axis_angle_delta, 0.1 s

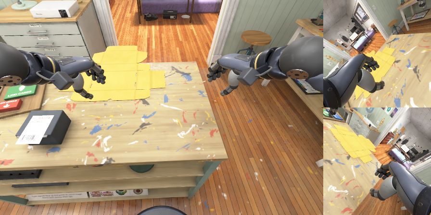R 481 -190 207, 19 9 -98, 89 41 21, 44, tips 15 17 124, 21 77 125, 4 77 125, -13 78 122, -28 79 109. L 482 190 206, 19 -9 -98, -89 41 -21, 45, tips 15 -17 124, 21 -77 125, 4 -77 126, -12 -77 122, -27 -80 109. Base. Head -2 50. Camera 127 -3 527, 64 -2 -77, -3 -100 0

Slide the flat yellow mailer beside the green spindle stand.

right position: 0.0 0.0 -1.7; gripper: 4.5; thumb: 0.0 0.0 0.0; middle: 0.0 -0.1 0.0; ring: 0.0 -0.1 0.0; little: 0.0 0.0 0.0
left position: 0.0 0.0 -1.7; gripper: 4.5; thumb: -0.1 0.0 0.0; index: 0.0 0.0 0.1; middle: 0.0 0.0 -0.1; ring: 0.0 0.0 0.0; little: 0.0 0.0 0.0
base: 0.0 0.0 0.0
head: -0.2 0.0
